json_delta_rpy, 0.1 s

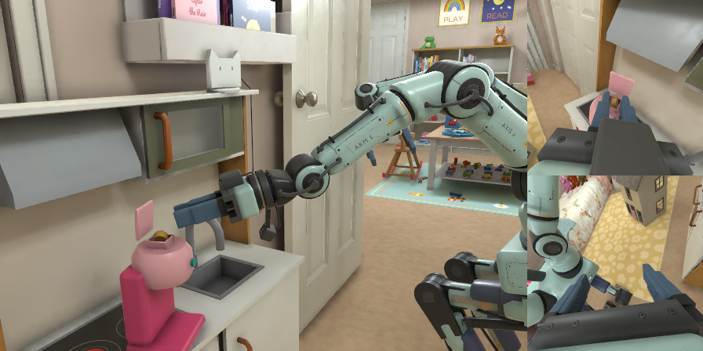R 281 177 254, -65 44 -62, 72 63 -30, 94. L 330 802 235, 55 80 -24, 82 -57 0, 21. Camera -236 1169 464, 69 -68 -24, -71 -71 -2

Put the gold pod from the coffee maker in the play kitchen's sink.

{"left": {"position": {"x": 4.2, "y": 4.8, "z": -2.4}, "rotation": {"roll": 0.0, "pitch": 0.0, "yaw": -0.8}}}
